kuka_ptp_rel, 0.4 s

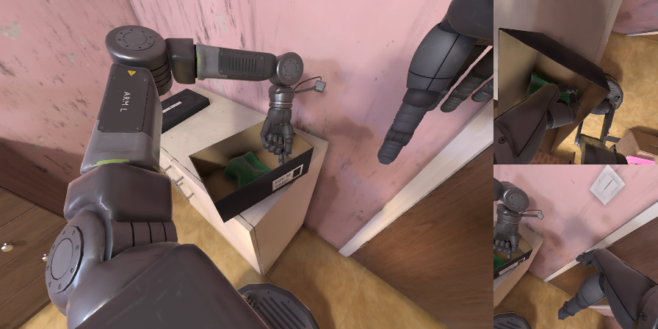R joints 141 10 -79 104 -83 100 -86, 366 52 343, 0 0 -100, 100 0 0, 96, tips 15 -12 123, 21 106 124, 4 106 125, -13 107 122, -28 104 102. L joints -52 129 52 94 131 -88 86, 413 237 110, -62 -63 -47, -15 -49 86, 0, tips 32 -78 94, 29 -110 122, 5 -40 64, -10 -37 58, -22 -37 54. Torso joints 185. Camera 132 59 484, 41 50 -76, 68 -72 -11

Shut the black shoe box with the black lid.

L: PTP_REL {A1 -1.26, A2 0.56, A3 -3.28, A4 1.04, A5 0.59, A6 5.07, A7 -0.79}
